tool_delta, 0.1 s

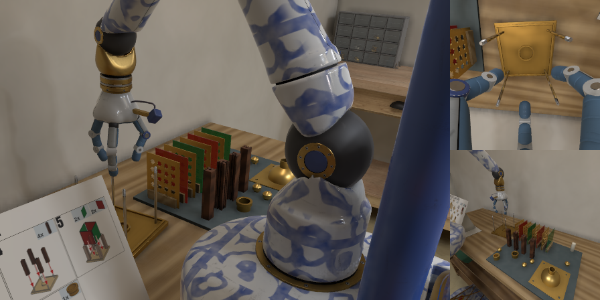R -202 355 763, -4 100 2, -81 -2 -58, 65, tips 0 -41 147, 42 24 147, -29 16 147. Base. Camera 542, 2 39 92, 100 -6 0

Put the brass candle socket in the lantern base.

R514476486501500513490t500505500i490494500m500500500 B500500500
